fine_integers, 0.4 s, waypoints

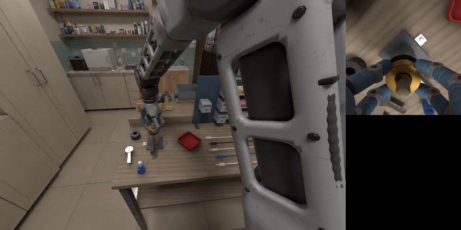R 774 237 117, 0 1 -100, -67 -75 0, 28, tips 19 -22 146, 18 22 146, -18 22 146, -18 -23 146. Camera 322 181 493, 82 -8 -56, -10 -100 0
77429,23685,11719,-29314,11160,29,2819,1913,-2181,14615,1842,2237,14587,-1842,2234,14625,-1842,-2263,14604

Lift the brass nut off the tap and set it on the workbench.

77437,23697,11871,-31345,-1359,-74,1132,1780,849,13155,1842,-2018,12246,-1842,-1937,12212,-1842,1912,12274
